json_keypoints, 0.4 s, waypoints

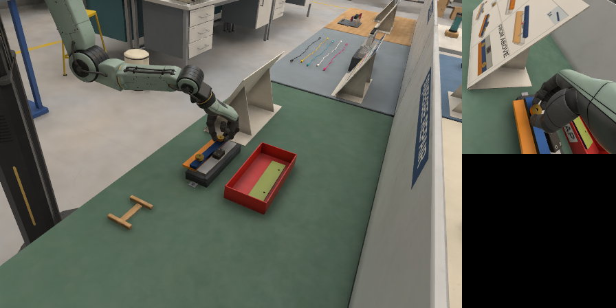R 554 -267 76, 0 1 -100, 100 -9 0, 20, tips 19 35 148, 31 75 150, 8 73 149, -14 50 69. Base. Camera 118 -1179 712, 38 72 -57, 91 -41 10
{"arm": {"points": [554.5, -268.0, 196.3, 534.2, -265.4, 76.4, 573.7, -269.1, 76.2], "thumb": [18.5, 35.2, 148.5], "index": [30.8, 74.7, 150.2], "middle": [8.4, 73.3, 149.2], "ring": [-13.7, 50.2, 68.8]}, "base": [0.0, 0.0, 0.000]}

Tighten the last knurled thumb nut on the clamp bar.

{"arm": {"points": [555.2, -266.3, 196.3, 544.2, -260.0, 76.3, 565.6, -273.2, 76.3], "thumb": [21.9, 45.6, 146.2], "index": [30.1, 70.4, 148.1], "middle": [8.2, 70.1, 147.9], "ring": [-13.7, 51.1, 67.1]}, "base": [0.1, 0.1, 0.000]}
